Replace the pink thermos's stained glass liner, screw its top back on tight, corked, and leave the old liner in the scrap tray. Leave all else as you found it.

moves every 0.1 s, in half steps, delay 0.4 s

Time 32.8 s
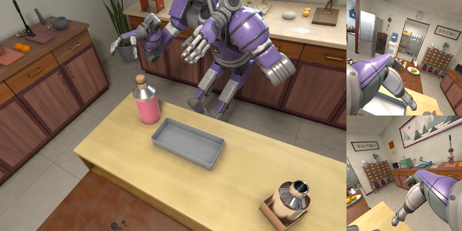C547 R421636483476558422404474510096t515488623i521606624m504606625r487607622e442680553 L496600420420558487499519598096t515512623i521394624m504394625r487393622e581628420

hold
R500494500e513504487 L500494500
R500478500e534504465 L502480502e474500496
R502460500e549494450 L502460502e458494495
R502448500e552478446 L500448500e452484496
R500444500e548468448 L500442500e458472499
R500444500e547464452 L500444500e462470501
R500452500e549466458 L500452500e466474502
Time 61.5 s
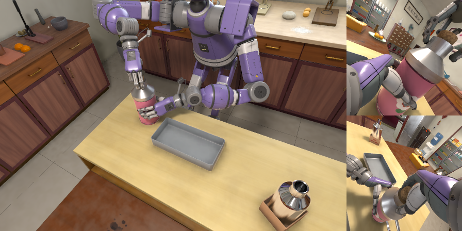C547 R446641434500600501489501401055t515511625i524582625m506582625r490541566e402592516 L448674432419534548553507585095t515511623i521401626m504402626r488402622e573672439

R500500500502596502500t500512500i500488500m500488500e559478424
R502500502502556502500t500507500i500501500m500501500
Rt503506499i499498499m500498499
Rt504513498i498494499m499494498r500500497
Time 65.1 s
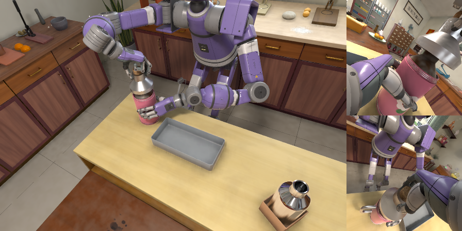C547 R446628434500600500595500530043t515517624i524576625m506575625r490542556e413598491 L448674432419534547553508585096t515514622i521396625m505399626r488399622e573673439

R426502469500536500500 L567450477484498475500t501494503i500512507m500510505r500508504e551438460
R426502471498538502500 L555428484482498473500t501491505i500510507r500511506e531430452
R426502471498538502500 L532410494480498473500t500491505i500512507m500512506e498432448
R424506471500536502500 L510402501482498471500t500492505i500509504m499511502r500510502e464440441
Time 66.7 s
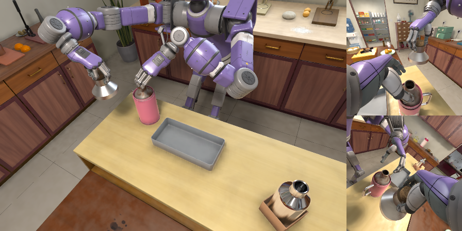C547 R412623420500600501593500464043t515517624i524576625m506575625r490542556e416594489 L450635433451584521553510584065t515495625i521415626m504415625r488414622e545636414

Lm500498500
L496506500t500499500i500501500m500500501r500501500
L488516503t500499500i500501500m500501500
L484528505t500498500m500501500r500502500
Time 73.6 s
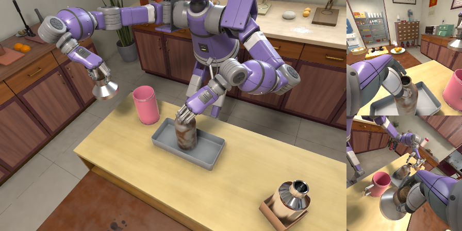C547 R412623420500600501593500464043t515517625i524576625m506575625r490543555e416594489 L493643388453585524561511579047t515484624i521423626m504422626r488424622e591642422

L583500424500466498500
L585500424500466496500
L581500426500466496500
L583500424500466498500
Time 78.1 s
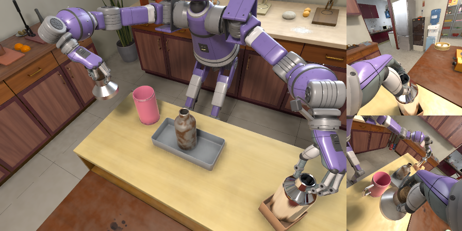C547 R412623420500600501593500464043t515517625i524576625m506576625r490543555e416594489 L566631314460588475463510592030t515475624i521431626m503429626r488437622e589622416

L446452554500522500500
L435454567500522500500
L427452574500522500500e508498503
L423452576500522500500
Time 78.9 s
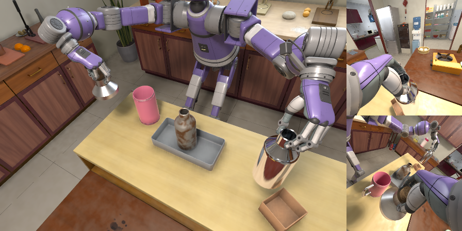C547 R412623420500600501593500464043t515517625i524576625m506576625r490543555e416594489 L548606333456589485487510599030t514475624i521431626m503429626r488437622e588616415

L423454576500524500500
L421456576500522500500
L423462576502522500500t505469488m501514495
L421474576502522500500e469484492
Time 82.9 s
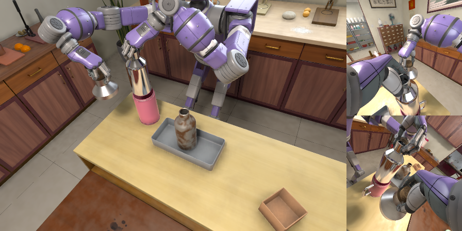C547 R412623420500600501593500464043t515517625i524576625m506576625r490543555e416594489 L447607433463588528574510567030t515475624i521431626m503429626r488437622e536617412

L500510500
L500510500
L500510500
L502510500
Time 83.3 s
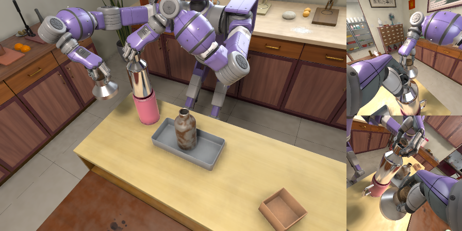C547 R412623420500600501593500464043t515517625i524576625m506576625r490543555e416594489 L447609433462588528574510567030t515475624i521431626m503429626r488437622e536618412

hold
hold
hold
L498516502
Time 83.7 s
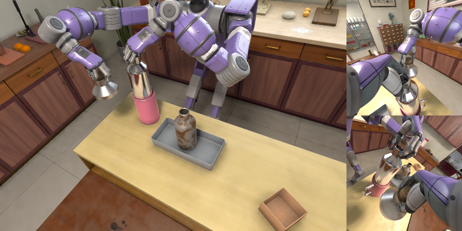C547 R412623420500600501593500464043t515517625i524576625m506576625r490543555e416594489 L447611433463588528574510567030t515475624i521431626m503429626r488437622e537620412

L496534504500500498500
L496554506
L496560506498500498500
L496572506
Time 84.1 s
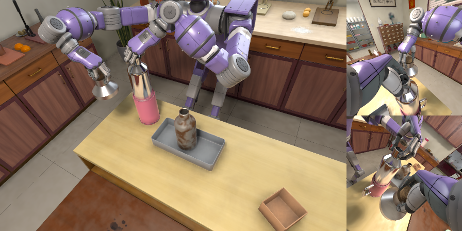C547 R412623420500600501593500464043t515517625i524576625m506576625r490543555e416594489 L447612433462588528574510567030t515475624i521431626m503429626r488437622e537621412

L498576504
L500580502498500500500
L500580500e527546508
L500562500e521534507
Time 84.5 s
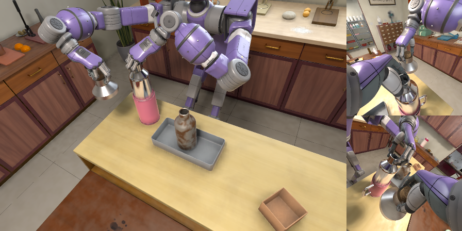C547 R412623420500600501593500464043t515517625i524576625m506576625r490543555e416594489 L446623434464589528574510567030t515475624i521431626m503429626r488437622e539629413

L502544500e516524505
L500530500
L500522502
L500512500
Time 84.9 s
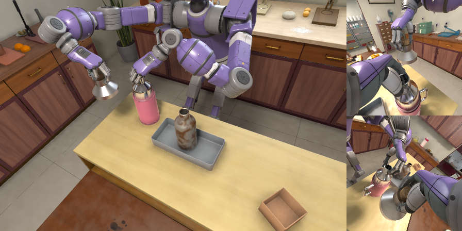C547 R412623420500600500593500464043t515517625i524576625m506576625r490543555e416594489 L446640434464589527574510566030t515475624i521431626m503429626r488437622e544638415

hold
hold
hold
L502500500
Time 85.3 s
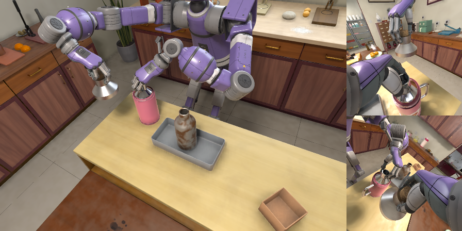C547 R412623420500600501593500464043t515517625i524576625m506576625r490543555e416594489 L446646435464589527574510566030t515475624i521431626m503429626r488437622e545641415

L500504500
L500506500
L500498500
hold
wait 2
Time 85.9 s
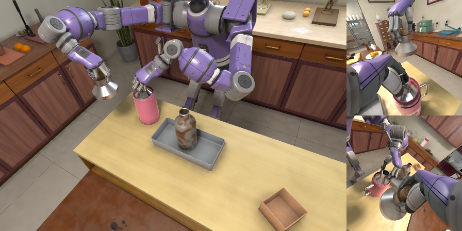C547 R412623420500600500593500464043t515517625i524576625m506576625r490543555e416594489 L446646434463589527574511566030t515475624i521431626m503429626r488437622e546642416

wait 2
Lt503474492i499518495m501512496
L500498502500498500500t501489497i499508498m501505498
Lt500501500i500499500m500499500
Lr500499500
Lt500501500i500498500m500498500r500497500
L502496500t500501500i500498500m500498500r500496500
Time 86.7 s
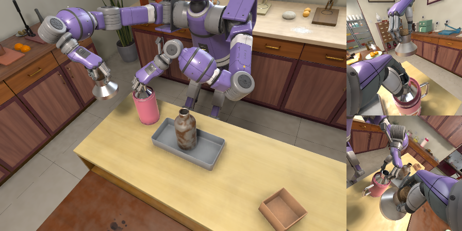C547 R412623420500600501593500464043t515517625i524576625m506576625r490543555e416594489 L446646434464589527574510566030t515476624i521431626m503429625r488437622e545642416

L504480498t500504500i500496500m500495500r500494500
L510464493502500500500m500496500r500493500
L529452484506500506500t500508500i500493500m500492500r500488500
L550452472513496515500t500511500i500489500m500489500r500487500
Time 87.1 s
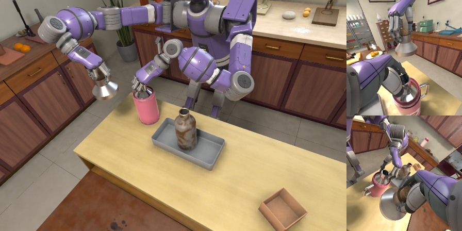C547 R412623420500600501593500464043t515517625i524576625m506576625r490543555e416594489 L446646435464589526574510567036t515478624i521428626m503427626r488434622e545641415

L568474465520494523500t500515500i500485500m501485500r500485500
L572500465524492526500t500517500i500483500m501483500r500482500
L566522469526490528500t500518500i500483500m500482500r500480499
L552536476526490528500t500517498i500484498m500482498r500480499
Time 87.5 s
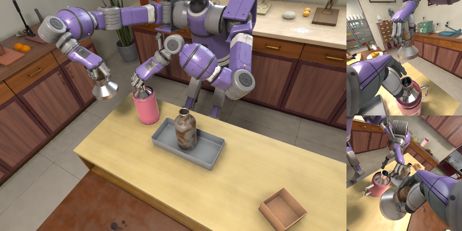C547 R411623421500600500593500464043t515517625i524576625m506576625r490543555e416594489 L450638432461587529573510568048t515484624i521422626m503420626r488425622e550639414

L539554481526490528500t500517494i500484494m500483494r500481496e596554551
L525564486524490528500t500516493i500484491m500483491r500483493e578552556
L516574493524490528500t498514492m500488492r500490494e563556564
L506582498526490528500i500491493m500494496r500492494e547560567
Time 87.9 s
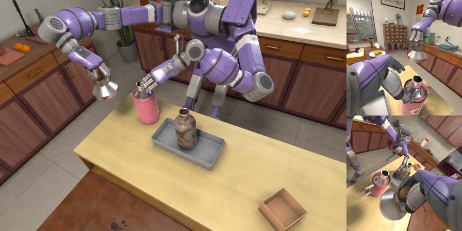C547 R412623420500600500593500464043t515517625i524576625m506576625r490543555e416595489 L462638426444573539566511574091t515506625i521401626m504399626r488402622e572649419

L496586502524490526500t501504497e529560566
Rm500490497 L484580507520490523500r500497498e508556560
L473564512513494517500
L461550517509496509500
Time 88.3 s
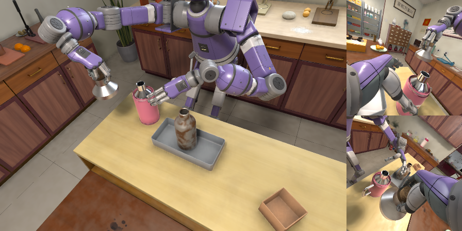C547 R412623420500600500593500464043t515517625i524576625m506576625r490543555e416594489 L467653424427549547558510581096t513525616i521383617m504380617r488383615e586660432

L455538517
L451532518
L451528518
L453526517
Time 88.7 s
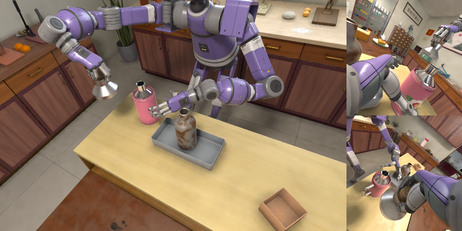C547 R412623420500600500593500464043t515517625i524576625m506575625r490543555e416594489 L461666426419534548553508584096t515526615i521380615m504380617r487380613e584670441

L457520517
L465514515
L478508508
hold
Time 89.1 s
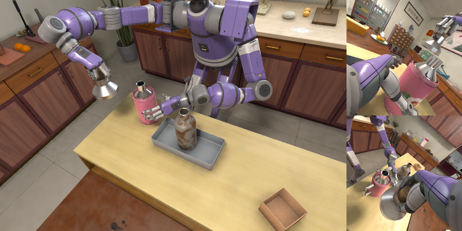C547 R412623420500600501593500464043t515517625i524576625m506575625r490543555e416594489 L451672430419534548553507585096t515526615i521380615m504380617r487380613e574677445

hold
L500500500
R502500502
R515500507500494500500
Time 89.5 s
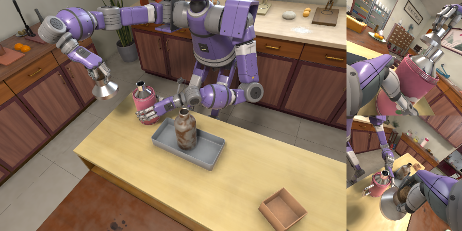C547 R412623420500600501593500464043t515517625i524576625m506575625r490543555e416594489 L447674432419534547553508585096t515526615i521380615m504380617r487380613e569679447

R533498514500486500500
R556498522500474500500
R576498530500464500500
R585500534500460498500
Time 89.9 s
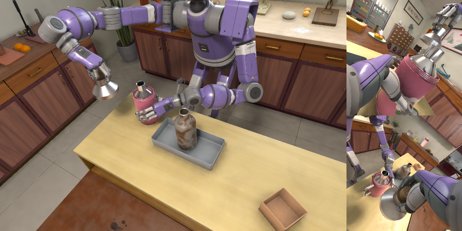C547 R413623421500600501594500465043t515517625i524576625m506575625r490543555e415595490 L447674432419534547553508585096t515526615i521380615m504380617r487380613e569679447

R589500536500460498500e491506511
R589500536500460498500e495502510
R585498536500462500500e500496500
R566498527500470500500
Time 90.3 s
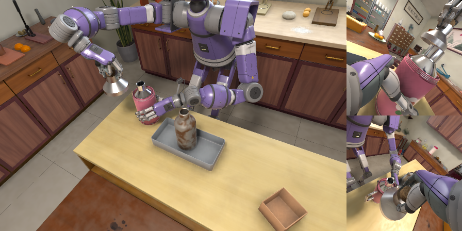C547 R426623426500600500599500487043t515517625i524576625m506575625r490543555e412596494 L447674432419534547553507585096t515526615i521380615m504380617r487380613e569679447

R547500519500478500500
R525498508
R508500503502496498500
hold
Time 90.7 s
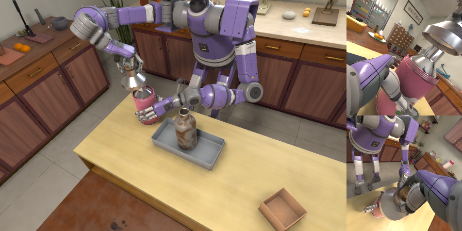C547 R444623433499600500599501514043t515517625i524576625m506575625r490543555e411596495 L447674432419534547553507585096t515526615i521380615m504380617r487380613e569679447

hold
R500510500500494500500t501520496
R500524500500486500500
R500542500500474500500
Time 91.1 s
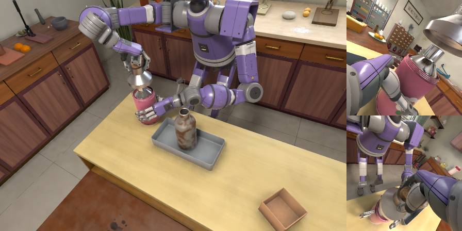C547 R446623434500600500598500518043t515517625i524576625m506575625r490543555e411597494 L447674432419534547553508585096t515526615i521380615m504380617r487380613e569679447

R500554500500468500500
R500556500500466500500e509524483
R500548500500472500500e509520483
R500536500500482500500e505512492
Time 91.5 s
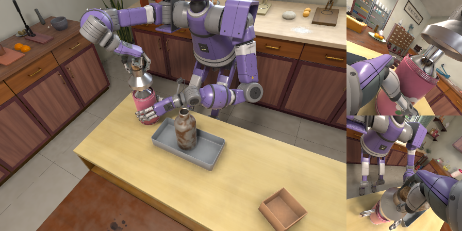C547 R446628434500600500596500527043t515517625i524576625m506575625r490543555e412599492 L447674432419534547553508585096t515526615i521380615m504380617r487380613e569679447

R500526500 Lt500498502i500502502m500503502r500502502
R500520500 Lt500491505i500508506m500508506r500508505
R500522500 Lt500488507i500512508m500512508r500512508
Li500514507m500512506r500512507
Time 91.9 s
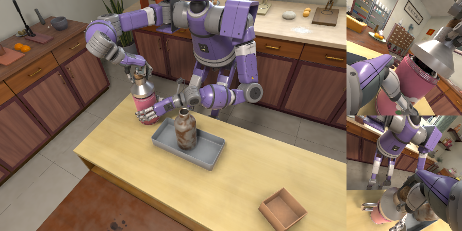C547 R446638434500600500589500545043t515517625i524576625m506575625r490543555e413604489 L447674432419534547553507585096t515526615i521380615m504380617r487380613e569679447

Li500515505m500513503r500511504
Lt501506496i500513503m500512501r500512501
L500498500t501508494m500511500r500512500
Li500506500m500506500r500510500
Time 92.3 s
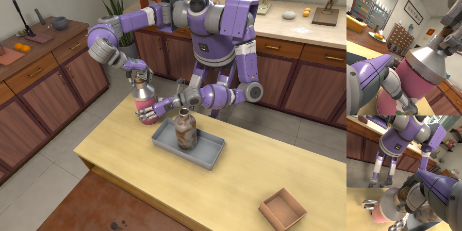C547 R446641434500600500589500545043t514516625i524575625m506575625r490543555e413605489 L447674432419534547553507585096t515518621i521391623m504391624r488390620e569679447

Li499500500m500506500
R500504502 Lt500492504i500504501m500503501r500504500
R500504500500524500500 Lt500476508i500515502m500508500r500502500
R500504500500568500500 Lt502460509i500525501m500512500
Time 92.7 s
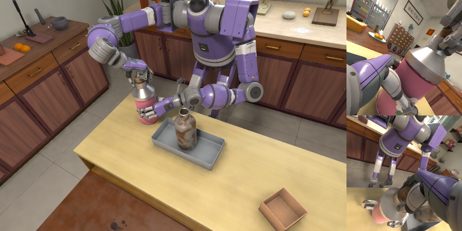C547 R446641434500600500589500545043t514516625i524575625m506575625r490543555e413605489 L447674432419534547553508585096t515524616i521403625m504404625r488406621e569679447

R498504500500604500500e446504584 Lt502460505i499526500m500513499
R498504500500620500500 Li499527500m500514499r500508500
R500504500500620498500e453486604 L498502500
R500504500498622498500 L498504500t501464502i499528500m500515499
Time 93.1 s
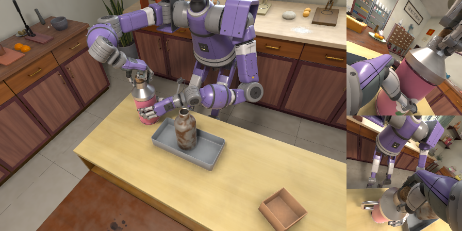C547 R446641434499600500596501528043t514516625i524575625m506575625r490543555e410606493 L447674432419534547553507585094t516515621i521405626m504406625r488407621e570678447

R500504502498614498500 L500506502r500506501
R500504500500606498500e488468559
R500504500500604498500
R500504500498600498500t504520497m500491498 Lt498465502i499529500r501508500
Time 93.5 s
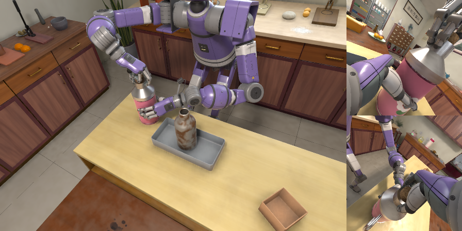C547 R446641434499600500580501440043t513516624i524575625m506575625r490543555e401603513 L447674432419534548553508584093t516513622i521404626m504405625r487408621e570679447

R500504502498602500500
R500504500500606500500e514478467
R500506500500614500500t505520496
R500506500498618500500
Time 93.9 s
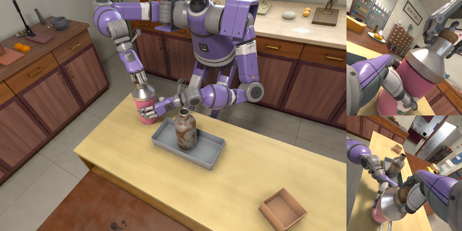C547 R446642434499600500529501404043t513517624i524575625m506575625r490543555e400596521 L447674432419534548553508584093t517513622i521404626m504405625r488408622e570679447

R500504500498622500500e549460408 Lt497465502
R502504500500620500500e563452405
R502504500500618500500
R502504500500588502500 Lt496466502
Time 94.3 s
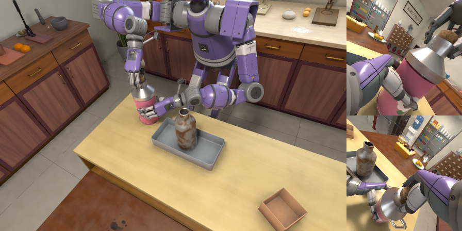C547 R446642434500600500455500411043t514517624i524575625m506575625r490543555e404591511 L447674432419534547553508584093t517513622i521404626m504405625r488408622e570679447

R502504500500542502500
hold
R500504500500502500500
Rt503518497i498490499m500491498
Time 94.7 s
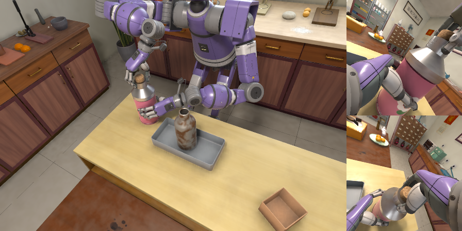C547 R446642434500600500406500466043t514517624i524576625m506576625r490543555e415585494 L447674432419534548553508584093t517513622i521404626m504405625r488408622e570679447

R500502500t501508499i499496499m500496499 Lt495467502
R500500500500498500500t500499500i501500500m500501500
R498500500i500501500
R498500500500496500500t500498500i500501500m500501500
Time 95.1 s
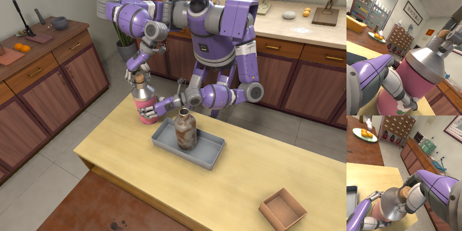C547 R446642434500600500405500470043t514517624i524576625m506576625r490543555e416585493 L447674432419534547553508585093t517513622i521404626m504405625r488408622e570679447

R500500500500466500500t500498500i500502500m500502500e484498525
R500500500500424500500t500497500i500504500m500504500 Lt494468502i499529500m501515499
R498500500500394498500t500496500i500505500m500505500r500498504e444520584
R498500500500382498500i500503500m500504500r500497506
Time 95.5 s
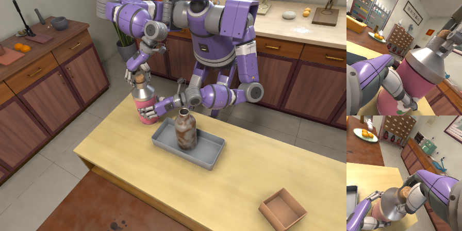C547 R446642434500600500406500467048t514515624i524578625m506577625r490543555e416585494 L447674432419534547553508585093t517513622i521404626m504405625r488408622e570679447

R498500500500386500500t501499500m500502500r500497507
R498500500500386500500r500499506e460540581
R500500500500392500500r500500505 Lt493469502
R498498498498396498500
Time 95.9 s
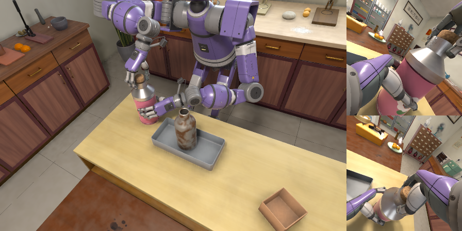C547 R446642434500600501443501418056t514511624i524582625m506582625r490541559e406588508 L447674432419534547553508585093t516513622i521404626m505405625r488408621e570679447

R498498498498402498500
R498500498500400498500
R498500498500398500500e500546466
R500502498500392500500
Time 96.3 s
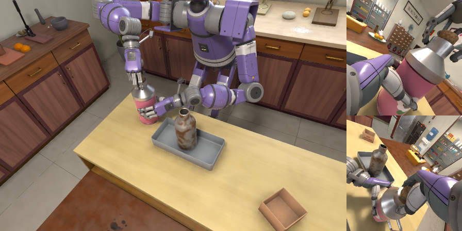C547 R446642434499600501516501401056t515511624i524582625m506583625r490540565e400596521 L447674432419534547553508585093t516513622i521404626m505405625r488408621e570679447

R500502500500388500500
R500500500500382500500
R500500500500380500500t500502500i500498500m500498500e543506401
R500502500500382500500t500508500i500492500m500492500
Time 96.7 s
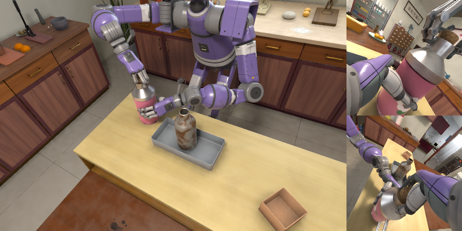C547 R446642434499600500576501436056t515511624i524582625m506583625r490540566e400604515 L447674432419534547553508585093t516513622i521404626m505405625r488408621e570679447

R500500498500388502500t500512500i500488500m500488500
R500500500502426502500t500511500i500488500m500488500
R500500500502466502500t499502500i499499500m500500499
R498500500t499511498i499497499m500499498r500500498
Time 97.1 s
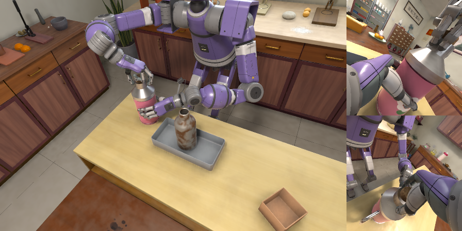C547 R446642434501600499599499514051t515513624i524580625m506580625r490540566e408607497 L447674432419534547553508585093t516513622i521404626m505405625r488408621e570679447

R498500500500504502500t500518496i499494498m500495497r500500497
R500500500500542502500t500520496i499491498m500492498e476496534
R500500500500584502500t501520496i499489498m500490498r500500497
R498500500500610500500r500500497e445492594
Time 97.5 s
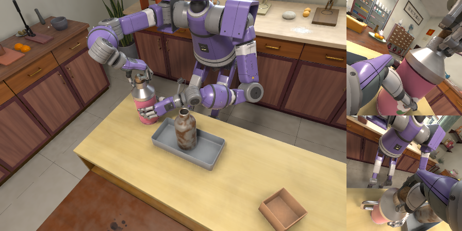C547 R446642434501600500589499545046t516515625i524576626m506576625r490540566e413608489 L447674432419534547553508585093t516513622i522404626m505405625r488408621e570679447

R500500500498620500500 Lt494470502i499530499
R500500500498618500500r500500497
R498500500498618500500
R498500500500610498500e483470569
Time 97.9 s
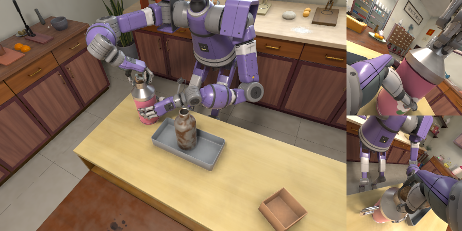C547 R446642434500600500600500498044t515517624i524576625m506576625r490541562e406607500 L447674432419534547553508585093t516513622i521404626m505405625r488408621e570679447

R500500500500606498500r500501498
R500500500500606500500
R500500500500604500500
R500500498500606500500t503520496r500501499
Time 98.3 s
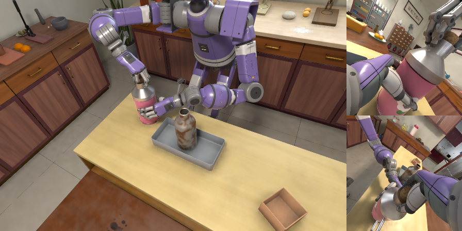C547 R446642434500600500561500421044t515517624i524575625m506576625r490541559e400603517 L447674432419534548553507585093t516513622i522405626m505405625r488408621e570679447

R500500498500610500500
R500500498500618500500
R500500498500620500500
R500500500500618500500e555464404
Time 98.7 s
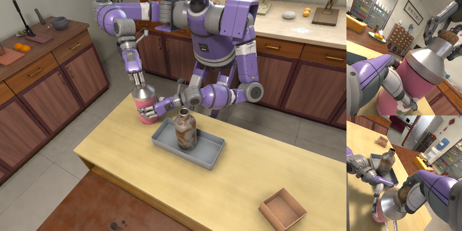C547 R446642434500600500502500400044t514517624i524575625m506576625r490542557e400597519 L447674432419534548553507585093t516513622i522405626m505405625r488408621e570679447

R500500500502618502500e567454405
R500500500502602502500e569444425
R500500500502560502500
hold
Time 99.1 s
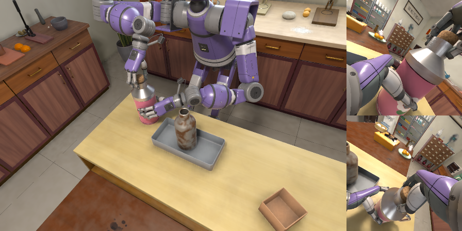C547 R446642434501600499421500438044t514517624i524575625m506576625r490542557e408590504 L447675432419534548553507585093t516513622i522405626m505405625r488408621e570679447

Lt495470503i499530500m499515500
hold
Rt502512498i499494499m500494499
R500500500500498500500t500502500i500499500m500499500
